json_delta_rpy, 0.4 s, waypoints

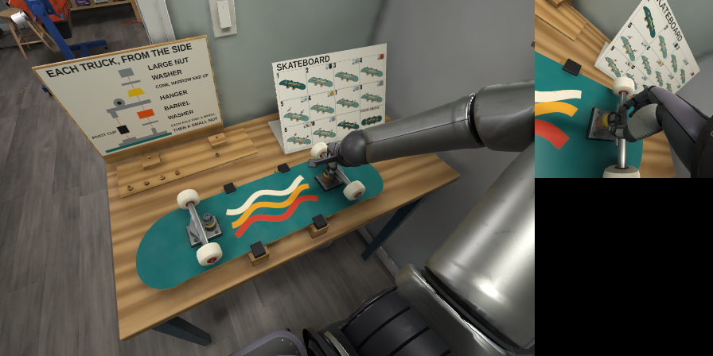R 441 -374 124, 0 0 -100, 88 -47 0, 15, tips 13 20 104, 13 59 106, 5 37 62, -8 34 55. Base. Head -25 52. Camera 119 -34 635, 56 -26 -79, -42 -91 0

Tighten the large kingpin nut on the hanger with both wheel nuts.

{"arm": {"position": {"x": 0.2, "y": -0.9, "z": -1.6}, "rotation": {"roll": 0.1, "pitch": 0.0, "yaw": -1.0}, "grip": 0.09, "thumb": {"thumb_x": 0.0, "thumb_y": 5.0, "thumb_z": 0.0}, "index": {"index_x": 0.0, "index_y": -6.0, "index_z": 0.0}, "middle": {"middle_x": -0.1, "middle_y": 0.1, "middle_z": -0.2}, "ring": {"ring_x": 0.0, "ring_y": 0.0, "ring_z": 0.1}}}
